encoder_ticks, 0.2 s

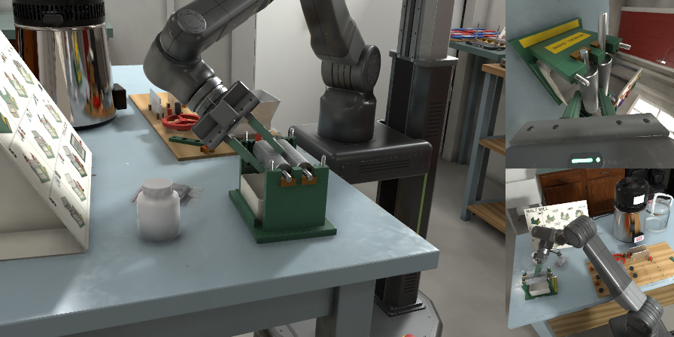R joints -35 53 54 49 89 133, 471 441 935, -58 52 -63, -70 7 71, 32. Torso joints 398. Base. Camera 823 1241 1256, -35 -86 -36, -93 37 3
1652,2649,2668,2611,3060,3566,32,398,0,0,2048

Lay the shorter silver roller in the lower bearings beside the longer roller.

1652,2649,2668,2609,3060,3567,47,398,0,0,2048
